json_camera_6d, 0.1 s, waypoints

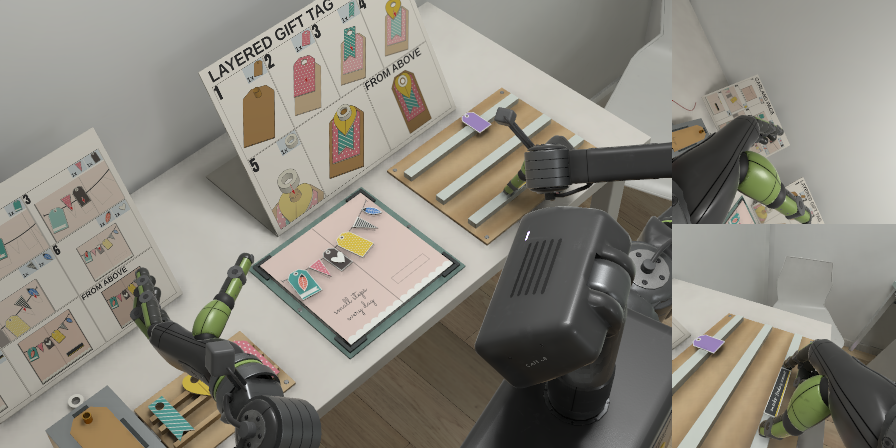R 321 -84 1850, -28 33 90, 73 -54 42, 56, tips 16 -2 125, 16 94 127, 6 44 74, -10 40 66, -22 39 60. L -152 52 1197, 3 -79 61, 95 -17 -28, 96, tips 15 12 123, 21 -106 124, 4 -106 125, -13 -107 122, -28 -104 102. Base. Camera 1389, -5 -65 -76
{"right": {"position": [0.321, -0.084, 1.850], "rotation": [-0.626, -0.774, 0.090, 0.728, -0.540, 0.422], "gripper": 0.056, "thumb": [0.016, -0.002, 0.125], "index": [0.016, 0.094, 0.127], "middle": [0.006, 0.044, 0.074], "ring": [-0.010, 0.040, 0.066], "little": [-0.022, 0.039, 0.060]}, "left": {"position": [-0.152, 0.052, 1.197], "rotation": [-0.323, -0.584, -0.745, 0.946, -0.171, -0.276], "gripper": 0.096, "thumb": [0.015, 0.012, 0.123], "index": [0.021, -0.106, 0.124], "middle": [0.004, -0.106, 0.125], "ring": [-0.013, -0.107, 0.122], "little": [-0.028, -0.104, 0.102]}, "base": [0.000, 0.000, 0.000]}

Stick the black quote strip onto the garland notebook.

{"right": {"position": [0.322, -0.083, 1.853], "rotation": [-0.622, -0.777, 0.097, 0.733, -0.534, 0.421], "gripper": 0.004, "thumb": [0.017, 0.038, 0.121], "index": [0.017, 0.060, 0.126], "middle": [0.006, 0.044, 0.072], "ring": [-0.010, 0.040, 0.064], "little": [-0.021, 0.039, 0.057]}, "left": {"position": [-0.152, 0.052, 1.197], "rotation": [-0.323, -0.584, -0.745, 0.946, -0.171, -0.276], "gripper": 0.096, "thumb": [0.015, 0.012, 0.123], "index": [0.021, -0.106, 0.124], "middle": [0.004, -0.106, 0.125], "ring": [-0.013, -0.107, 0.122], "little": [-0.028, -0.104, 0.102]}, "base": [0.000, 0.000, 0.000]}
